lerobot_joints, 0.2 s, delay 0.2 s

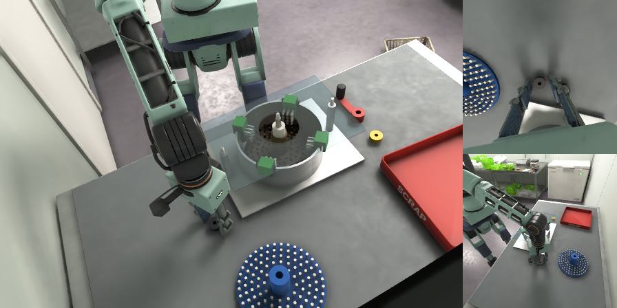R joints 21 63 36 66 -36 61 -123, 661 -24 885, 0 0 -100, -65 -76 0, 44. Torso joints 393. Base. Camera 1020 76 1578, -60 -5 -80, 11 98 -14
{"j1.pos": 20.6, "j2.pos": 62.7, "j3.pos": 35.6, "j4.pos": 66.4, "j5.pos": -35.8, "j6.pos": 61.5, "j7.pos": -122.5, "grip.pos": 32, "t1.pos": 393.1, "forward.pos": 0.0, "left.pos": 0.0, "turn_left.pos": 0.0}

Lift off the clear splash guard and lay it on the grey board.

{"j1.pos": 21.8, "j2.pos": 54.1, "j3.pos": 37.5, "j4.pos": 70.2, "j5.pos": -32.4, "j6.pos": 65.9, "j7.pos": -119.9, "grip.pos": 36, "t1.pos": 393.2, "forward.pos": 0.0, "left.pos": -0.1, "turn_left.pos": 0.0}
